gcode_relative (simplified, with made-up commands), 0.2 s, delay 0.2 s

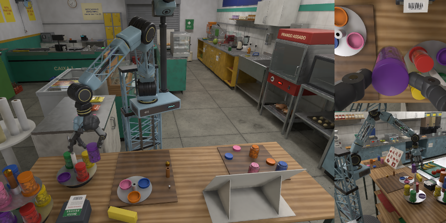R 479 -479 307, 0 1 -100, -44 -90 -1, 48, tips 0 -37 176, 30 94 176, 0 34 177, -30 100 174. Base. Camera 1375 -521 899, -79 42 -45, 47 88 0

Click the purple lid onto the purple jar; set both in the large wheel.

G91 G1 X-31.4 Y-44.6 Z-22.2 A-0.1 B-0.1 C-6.7 S33.1
